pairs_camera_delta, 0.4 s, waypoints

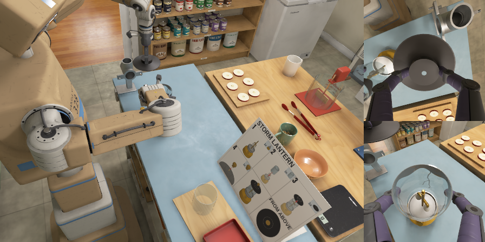R -88 -119 1225, 16 -11 98, 96 26 -13, 84, tips 0 -54 146, 0 47 146. L -172 -307 1307, -8 67 74, -9 -75 66, 48, tips 0 32 146, 0 -32 146. Base. Camera 1059, 8 -67 -74

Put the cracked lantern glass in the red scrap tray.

R: position x=+7 y=-54 z=-62 rotation rx=-0.4 ry=+0.0 rz=+0.2 grip=-15 thumb thumb_x=+0 thumb_y=+20 thumb_z=+0 index index_x=+0 index_y=-30 index_z=-4 | L: position x=+0 y=+0 z=+0 rotation rx=+0.1 ry=+0.0 rz=+0.0 grip=-15 thumb thumb_x=+0 thumb_y=-25 thumb_z=-8 index index_x=+0 index_y=+36 index_z=-13 | base forward=+0 left=+0 turn_left=+0.0
